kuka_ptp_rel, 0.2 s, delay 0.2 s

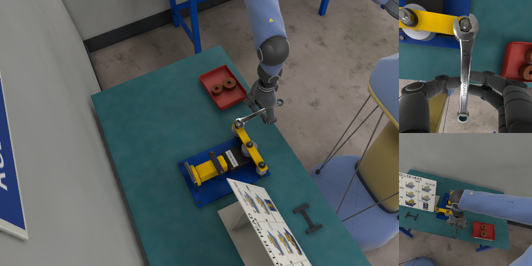R joints 114 46 -126 137 -70 -2 -101, 528 -262 111, 1 -7 -100, 11 -99 7, 12, tips 0 -19 159, 15 15 159, -15 15 160. Torso joints 751. Base. Camera 909 352 1182, -11 -50 -86, -93 35 -8

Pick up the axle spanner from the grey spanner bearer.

PTP_REL {A1 -0.41, A2 -2.18, A3 0.37, A4 -0.92, A5 0.31, A6 1.17, A7 9.73}
GRIP(0.0)
SET_base({forward 0.0, left -0.1, turn_left -0.05})
